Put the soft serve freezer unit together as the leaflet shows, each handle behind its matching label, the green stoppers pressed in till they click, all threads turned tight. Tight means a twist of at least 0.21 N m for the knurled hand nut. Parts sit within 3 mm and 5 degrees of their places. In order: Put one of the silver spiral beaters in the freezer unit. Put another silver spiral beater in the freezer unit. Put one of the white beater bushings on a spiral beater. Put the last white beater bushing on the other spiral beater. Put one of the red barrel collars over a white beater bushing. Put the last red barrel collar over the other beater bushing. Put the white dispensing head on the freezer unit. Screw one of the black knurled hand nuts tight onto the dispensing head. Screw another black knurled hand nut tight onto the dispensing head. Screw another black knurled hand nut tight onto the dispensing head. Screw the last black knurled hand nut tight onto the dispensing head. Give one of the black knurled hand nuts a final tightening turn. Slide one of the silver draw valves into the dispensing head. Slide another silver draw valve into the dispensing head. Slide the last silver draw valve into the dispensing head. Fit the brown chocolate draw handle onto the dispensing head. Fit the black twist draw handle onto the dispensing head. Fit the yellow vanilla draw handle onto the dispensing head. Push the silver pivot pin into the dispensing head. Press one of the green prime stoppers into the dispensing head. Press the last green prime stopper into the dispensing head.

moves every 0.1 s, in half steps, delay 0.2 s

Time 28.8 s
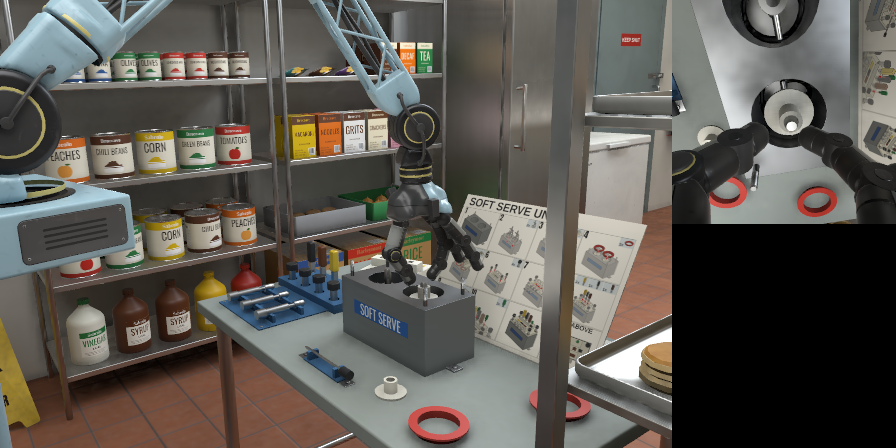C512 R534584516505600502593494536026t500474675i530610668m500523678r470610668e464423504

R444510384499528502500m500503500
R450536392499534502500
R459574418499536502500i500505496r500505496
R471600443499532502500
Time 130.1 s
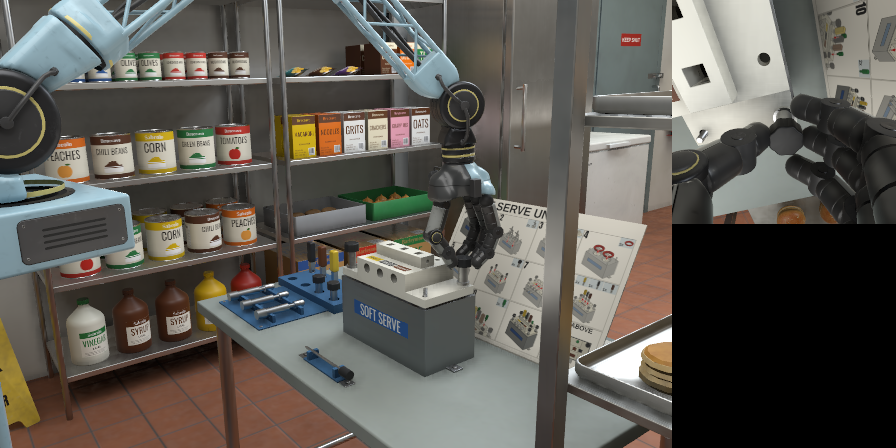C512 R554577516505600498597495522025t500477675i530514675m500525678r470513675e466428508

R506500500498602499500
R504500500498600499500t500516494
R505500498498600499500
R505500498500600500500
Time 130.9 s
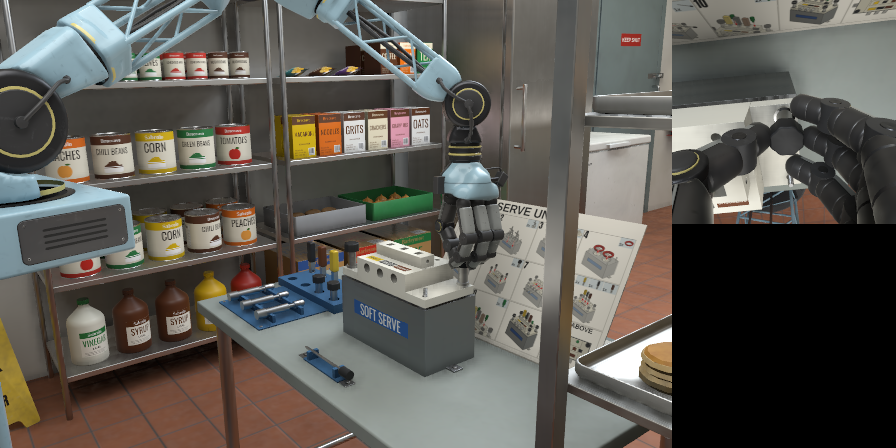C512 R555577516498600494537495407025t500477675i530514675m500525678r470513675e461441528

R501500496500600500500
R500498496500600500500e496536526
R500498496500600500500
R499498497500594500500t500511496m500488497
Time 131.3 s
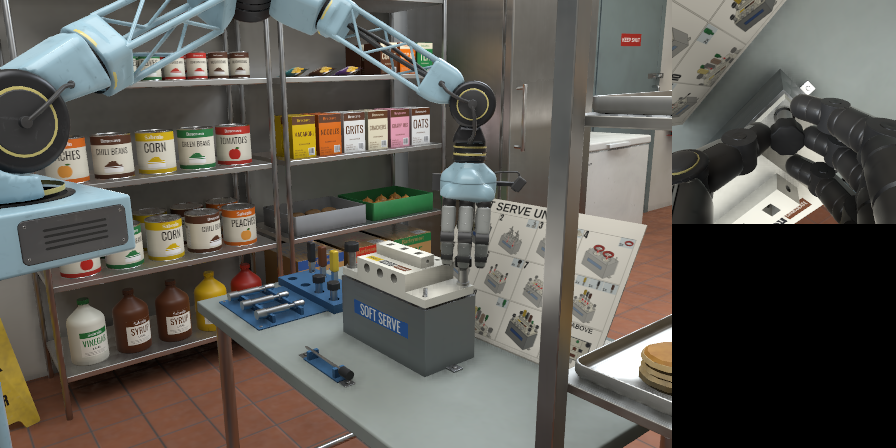C512 R555577516495600496468494405025t500478675i530514675m500526679r470513675e459449535

R497498497500564500500t500504499m500495499
R496494499502524501500t500499500m500501500
R496488499500472500500i500501500r500501500e497490497
R498482499500428500500t500500499i500502500m500501500r500502500e495476490
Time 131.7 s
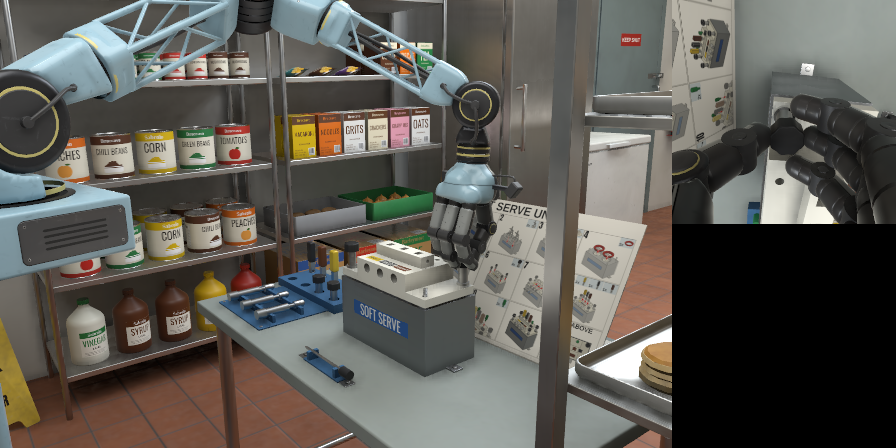C512 R556577516494600499420495440026t500477675i530514675m500526679r470513675e459454538

R497482501500406500500t500500499i500502500m500501500r500502500e503454469
R498490499500402500500t500499499i500503500m500503500r500503500e509446456
R500496500500402500500t500495500i500508501m500504500r500508501
R499500502500402500500i500509502m500502500r500510502
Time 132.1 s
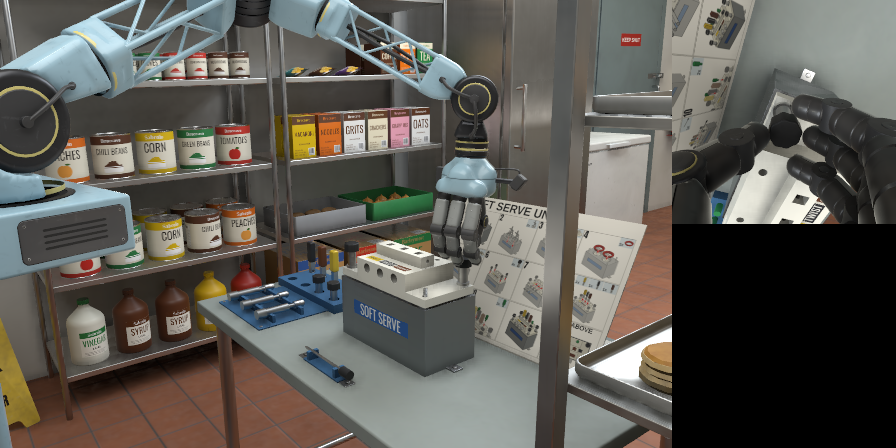C512 R555574516494600497449495414029t500475675i530515675m500527679r470515675e459449536

R499498502500404500500i500508502m500499500r500509502
R501498498500402500500i500506501m500498499
R501498498500400500500r500503501
R498500499500400500500i500502501
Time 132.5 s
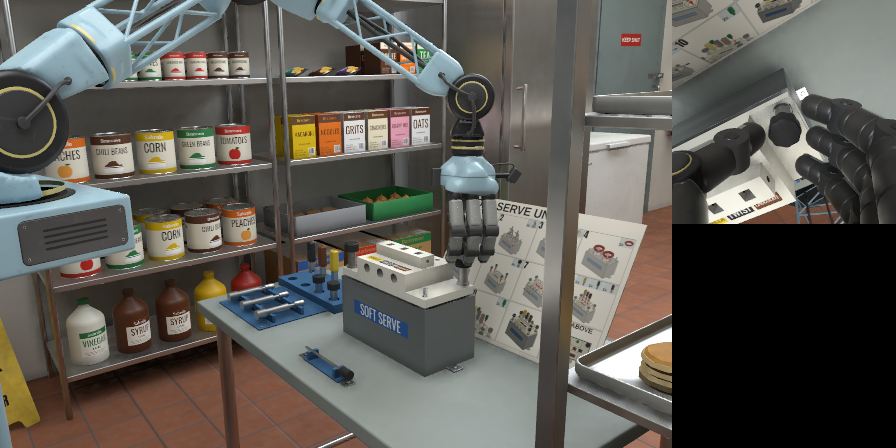C512 R555574516497600494516495401035t500471675i530524677m500530679r470524677e460441528

R497500501501400498500m500499500
R498500499501398498500r500501500e510468459
R501498498500398500500
R498498499500398500500
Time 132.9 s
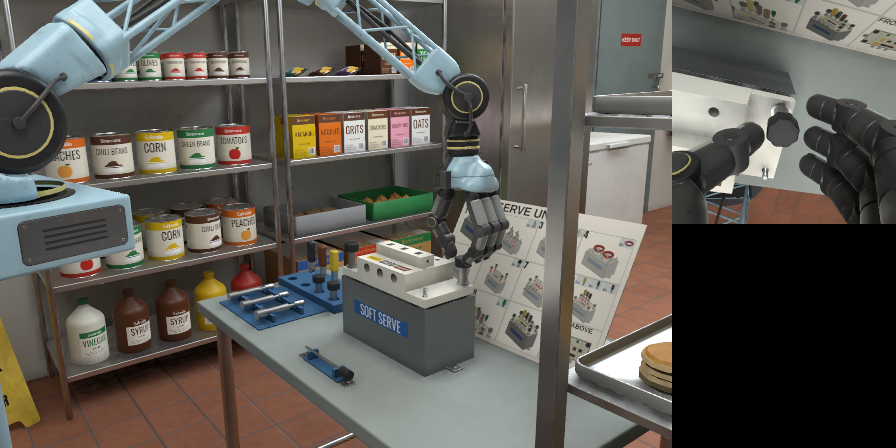C512 R555574516502600494577495436034t500470675i530527678m500528678r470526678e462434520

R501498498500400500500
R501498498502400501500
R500500500499398502500
R501500498500398500500
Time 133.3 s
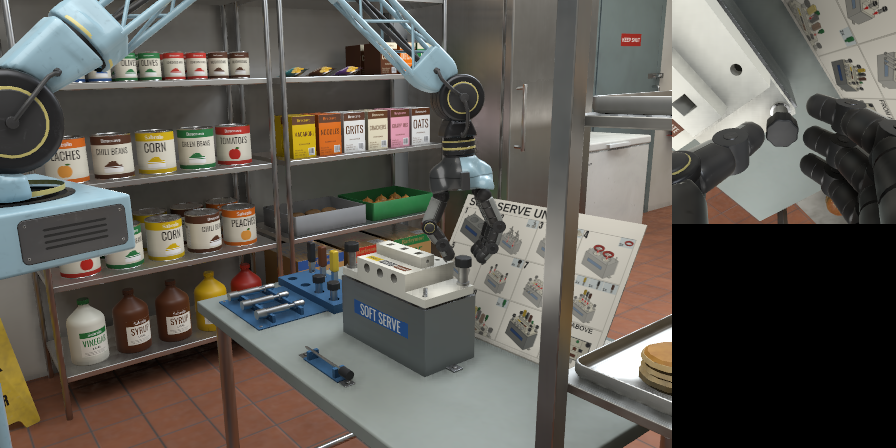C512 R555573516506600496600494504034t500470675i530527678m500527678r470527678e464428510

R498500499502400501500
R499498497502400501500
R501500498500398500500
R501498498500398500500
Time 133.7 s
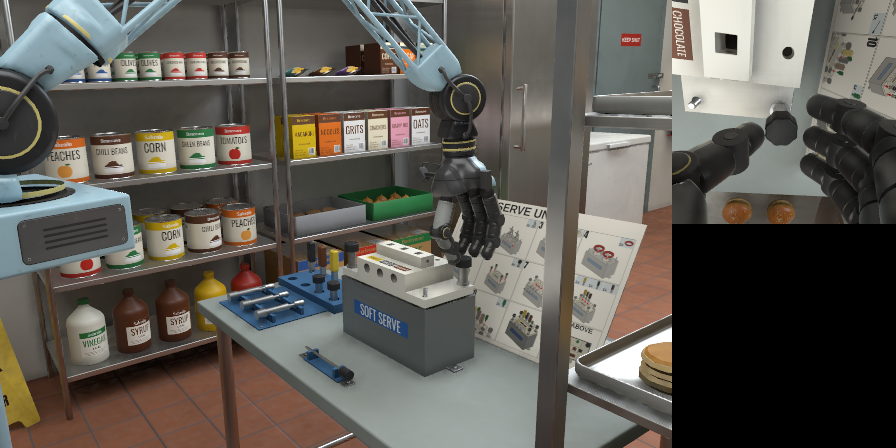C512 R555574516506600501572495569034t500470675i530527678m500527678r470527678e469424497

R500500500500400500500e524504443
R503500499502398501500
R500500500502396501500
R501498498500394500500
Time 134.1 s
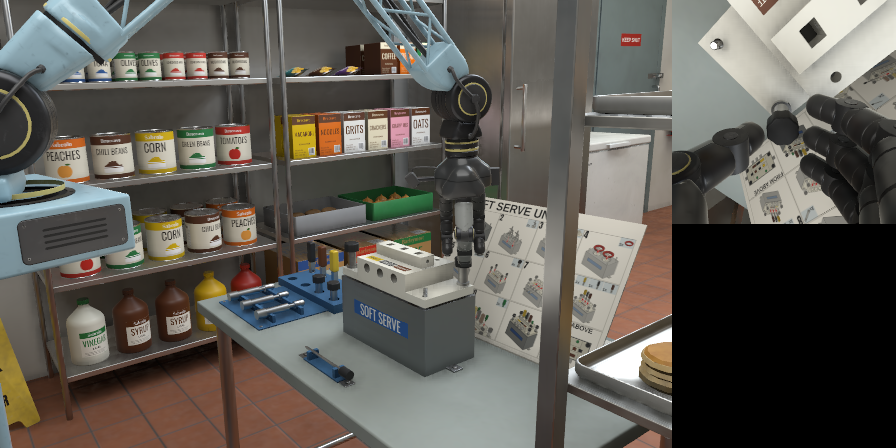C512 R555573516504600504508495600034t500470675i530527678m500527678r470527678e474423484

R501500498500394500500
R502502501499394502500e526520454
R502502501499394502500
R500502500502394501500
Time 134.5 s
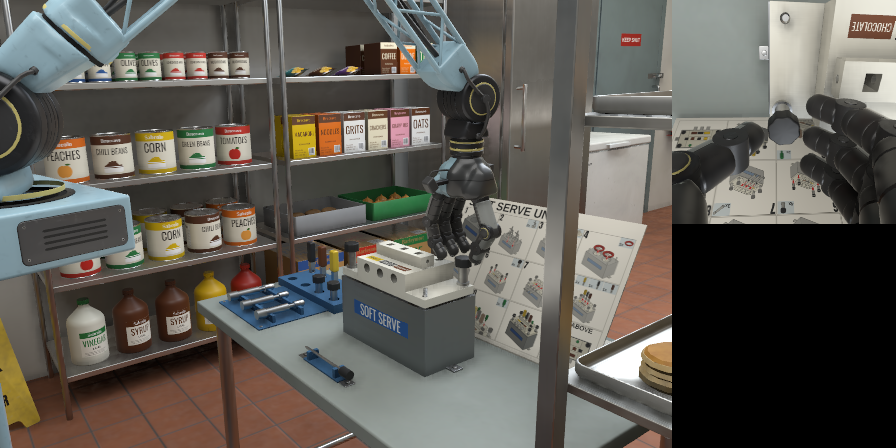C512 R555573516500600506438495578034t500470675i530527678m500527678r470527678e479426472

R500510500502394501500
R501518498500398500500i500498500m500499500r500499500
R499518502500430500500t500503501i500495500m500495500r500496500
R499510502500470500500t500504501i500494500r500495500
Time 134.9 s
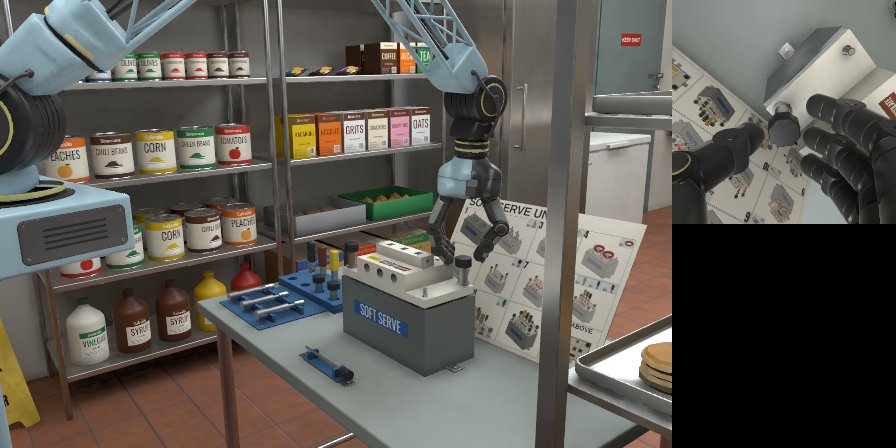C512 R555574515495600504401495514034t500470675i530527678m500527678r470527678e484431463

R499502502500494500500t500504500i500494500m500499500r500495500
Rt500505500m500501500r500495500
Rt500504499i500498499m500497499r500499500
Rt500514495i500494497m500490497r500495498
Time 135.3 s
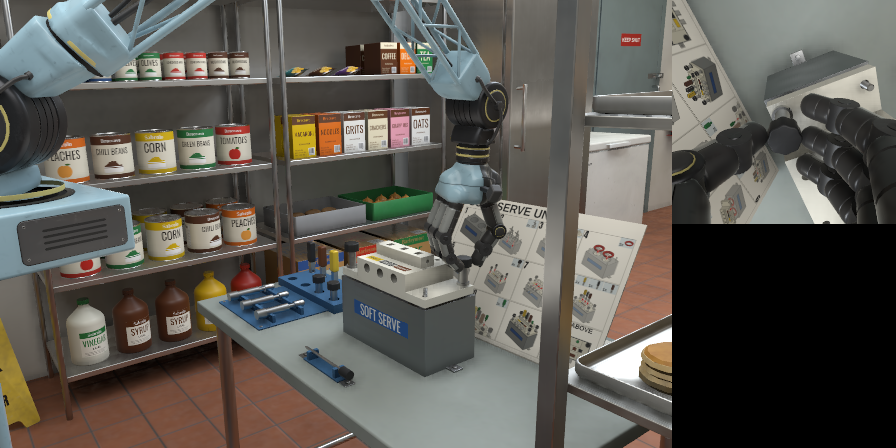C512 R555577516494600502402495481029t500473676i530522678m500525678r470523678e487434461

R498502499500504500500t500523490i500489495m500484495r500490496
R498502499500534500500t500524489i500489496m500483495r500490496
R498500499500574500500m500482495r500492498
R496500500500600500500t500521491
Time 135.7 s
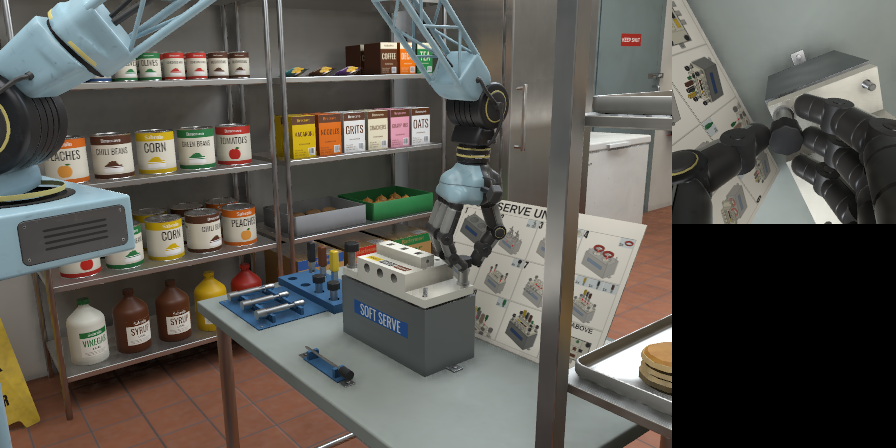C512 R555577516494600502402495483025t500477675i530515676m500526678r470517676e487434461

R496498500500608500500t500519493i500499501r500499500
R495498502501608498500t500517493i500501501m500483495r500501500e471472551
R495500502501608498500t500515494i500502501r500503500
R496498505498608499500t500512495i500503501m500487496r500504501
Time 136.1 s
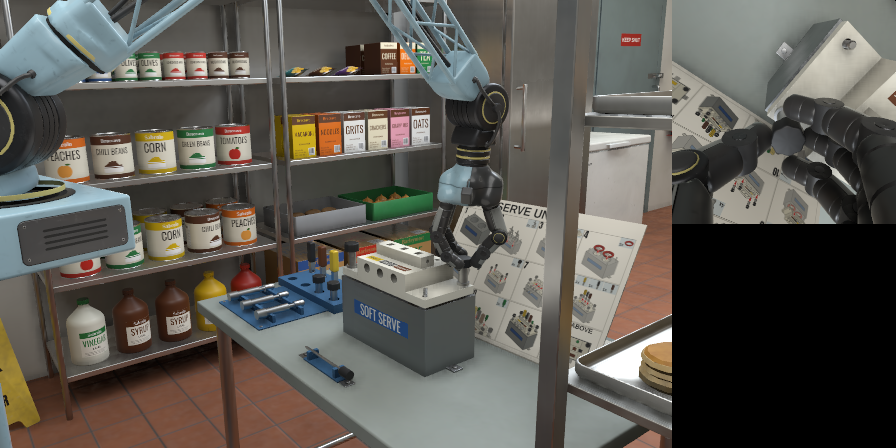C512 R556577515496600505409494542025t500478675i530508674m500526678r470509674e484431466

R498498506498608499500t500511496i500503501m500485496
R498500506500608500500m500486496
R500498506501606498500t500514495m500485496
R500500504500604500500
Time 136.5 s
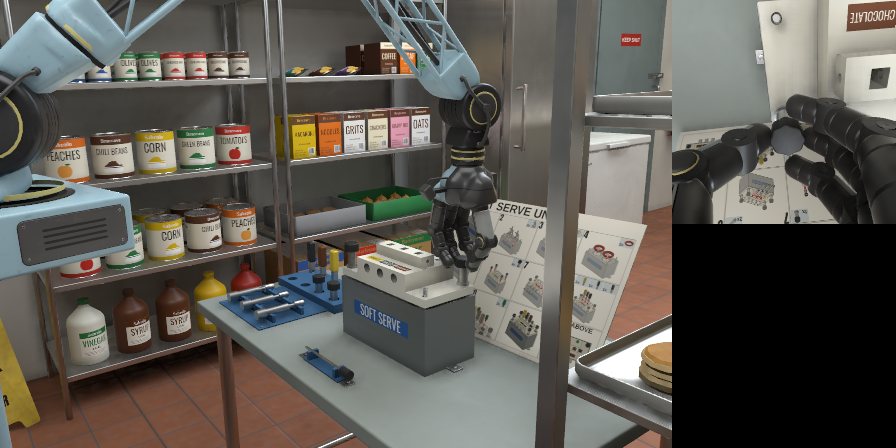C512 R555577515501600506463495593025t500477675i530511675m500526678r470513675e479427477

R502500507498604499500t500515494i500499500r500499500
R502500505498604499500
R502500505498604499500
R504500506500604500500t500515495e471512575
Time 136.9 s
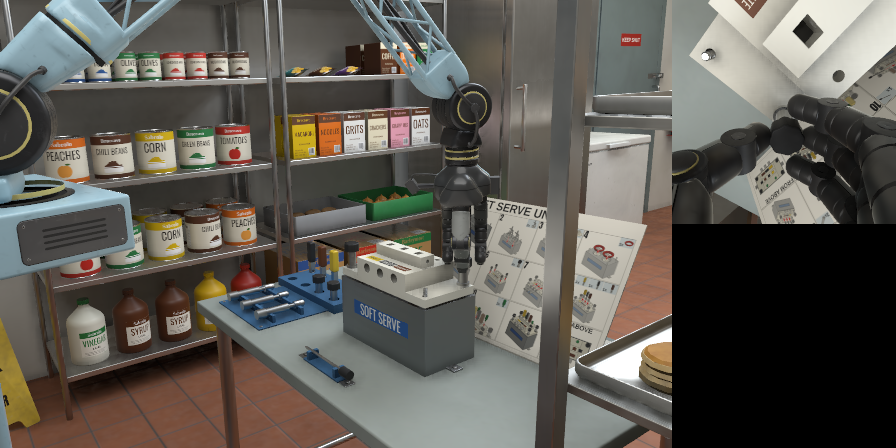C512 R555577515504600504536495593025t500477675i530511675m500525678r470513675e474425489

R505500504500602500500
R505498504498602499500
R505500504498604499500t500514495i500501500m500487496r500501500
R505500504499604497500
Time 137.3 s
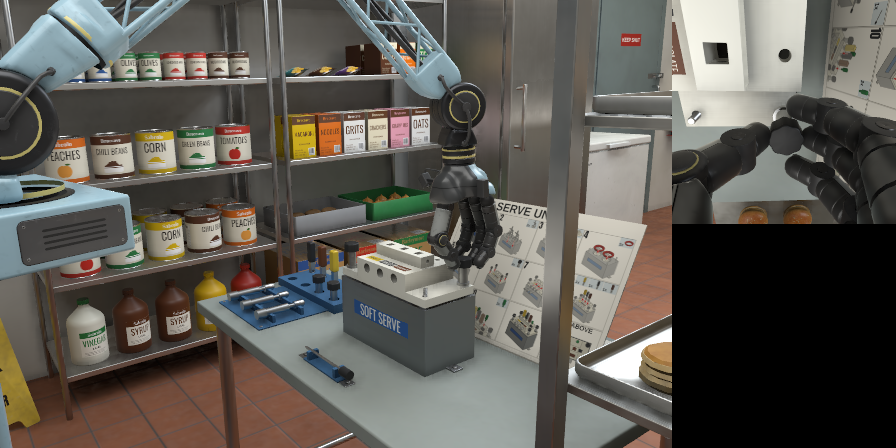C512 R554577515505600500589495546025t500477675i530510675m500525678r470512675e468427502

R506500502499604497500
R506500502498604499500r500501501
R506500500500604500500
R504500500500602500500
